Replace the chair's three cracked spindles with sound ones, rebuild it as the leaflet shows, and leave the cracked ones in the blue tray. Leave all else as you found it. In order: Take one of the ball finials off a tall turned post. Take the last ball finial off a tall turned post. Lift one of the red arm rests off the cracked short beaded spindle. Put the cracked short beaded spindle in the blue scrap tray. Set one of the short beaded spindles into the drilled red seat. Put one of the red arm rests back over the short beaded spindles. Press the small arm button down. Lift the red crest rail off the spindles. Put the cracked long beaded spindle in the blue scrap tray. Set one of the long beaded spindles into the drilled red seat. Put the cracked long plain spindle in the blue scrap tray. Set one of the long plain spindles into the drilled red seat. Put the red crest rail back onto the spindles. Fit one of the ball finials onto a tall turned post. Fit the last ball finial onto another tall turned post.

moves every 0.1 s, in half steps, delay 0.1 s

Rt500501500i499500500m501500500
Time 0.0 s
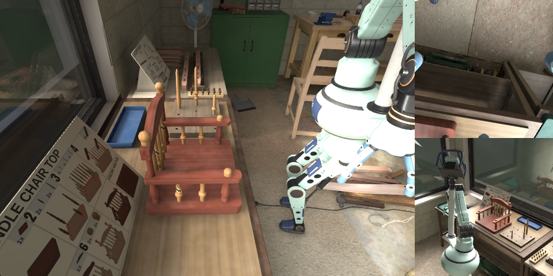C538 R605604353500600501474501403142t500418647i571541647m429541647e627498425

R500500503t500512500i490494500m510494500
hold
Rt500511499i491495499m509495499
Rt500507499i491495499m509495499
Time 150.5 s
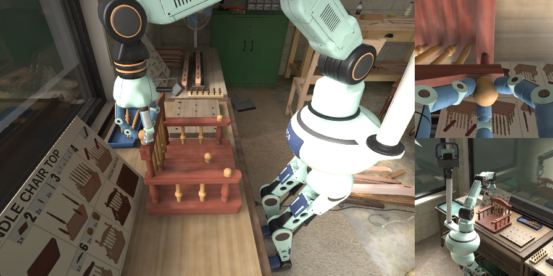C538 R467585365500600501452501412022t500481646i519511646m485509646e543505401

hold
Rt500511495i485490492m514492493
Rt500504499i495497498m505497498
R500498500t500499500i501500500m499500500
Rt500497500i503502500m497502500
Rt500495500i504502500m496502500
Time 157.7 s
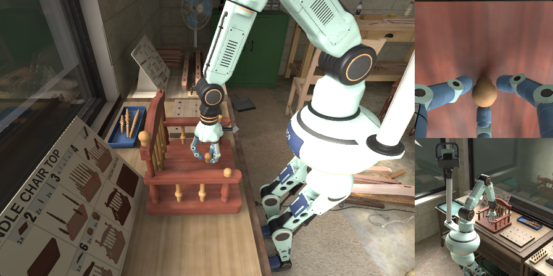C538 R508641410501600500453501412032t500478647i520512647m478513647e543500418

Rt500506500i495497500m504497500
Rt500506500i495497500m504497500
Rt500503498i496498498m503498498
Rt500509495i488493493m511494494
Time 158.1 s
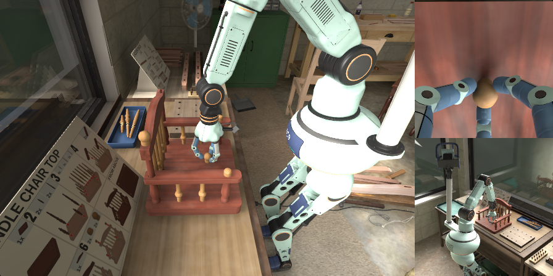C538 R508641410501600500453501412025t500482648i518510648m480512647e543500418

R500496500t500515492i481489489m519490490
R500474500t500517492i480488488m521489489
R497448503t500516492
R485426513
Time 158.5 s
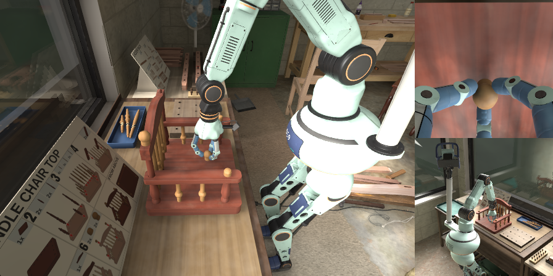C538 R507635410501600500453500412022t500483646i516510646m481511646e546496419

R473412526m520488489
R461406537
R456410541
R452408539
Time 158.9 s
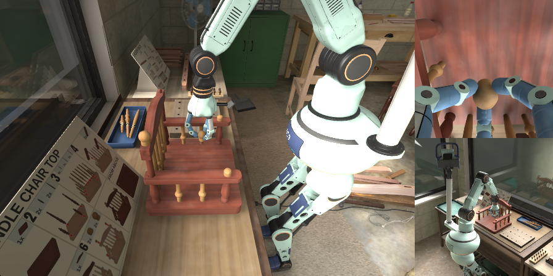C538 R500616417501600500452500412022t500483646i516510646m481511646e555487425

R451408538
R449410536
R445412534
R439416534
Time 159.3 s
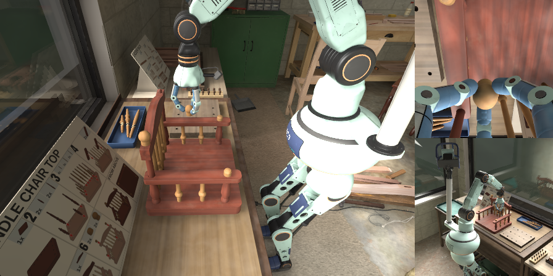C538 R488595425501600500452500412022t500483646i516510646m481511646e560484429

R433422532
R425426533
R423432530
R436452527
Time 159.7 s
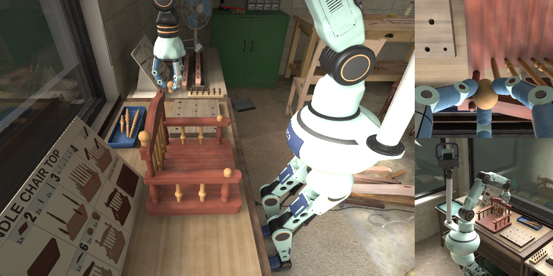C538 R473579432501600500452501412022t500483646i516510646m481511646e554488431

R450476522
R472508511
R490532504
R500528500
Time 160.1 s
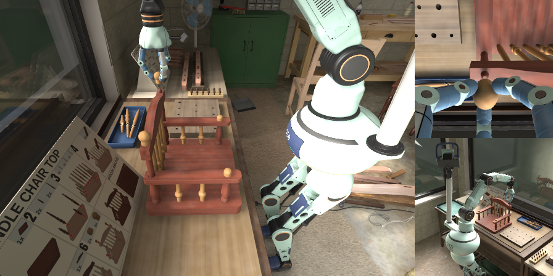C538 R466579435501600500452501412022t500483646i516510646m481511646e549493432

R500510500
hold
hold
R500510500
R499520498t500515493i479489488
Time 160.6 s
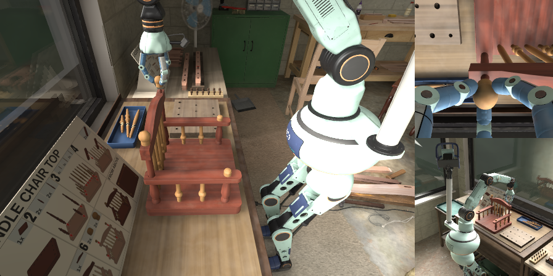C538 R466580435501600500452501412022t500483646i516510646m481511646e548493432

R499524498
R500522500
R500514500
hold
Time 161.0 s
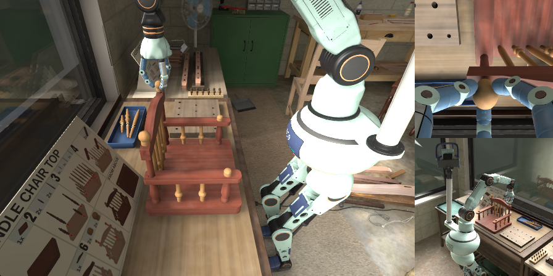C538 R466585435501600500452501412022t500483646i516510646m481511646e547494432

hold
hold
Rt500508497i489494495m511494496
R500498500t500501500i499500500m501500500
Rt500498500i502501500m498501500
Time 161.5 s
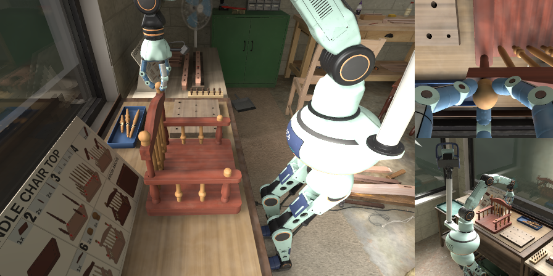C538 R466585435501600500452501412024t500482647i517510647m480511647e547494432

Rt500496500i503502500m497502500
Rt500492499i505503499m495503499
hold
Rt500496500i503501500m499500500
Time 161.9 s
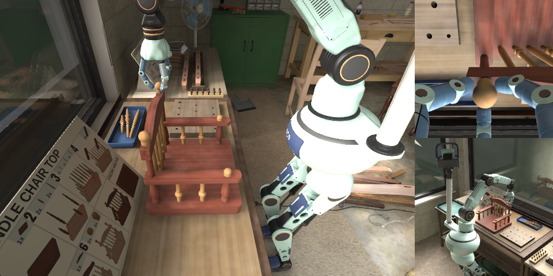C538 R466585435501600500452501412035t500475646i521513646m476514646e547494432

Rm502499500
R500496500m502499501
R500490500
R497482500
